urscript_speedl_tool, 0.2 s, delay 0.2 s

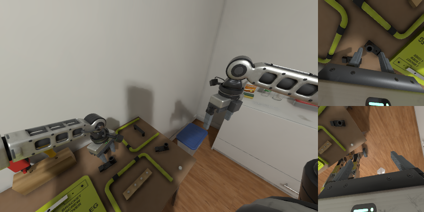R 235 288 323, 0 100 0, 90 0 43, 110. L -246 486 301, 0 100 0, -36 0 -93, 48. Base. Head -26 34. Camera 560, 0 55 83, 100 0 0

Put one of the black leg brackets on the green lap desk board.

speedl(in_tool([0.000, 0.000, 0.000, 0.00, 0.00, 0.00]), a=5) # right
rq_move(0) # right
speedl(in_tool([0.003, -0.001, 0.001, 0.00, 0.00, 0.00]), a=5) # left
rq_move(143) # left
set_base([0.000, 0.000, 0.00])
set_head([0.00, 0.00])
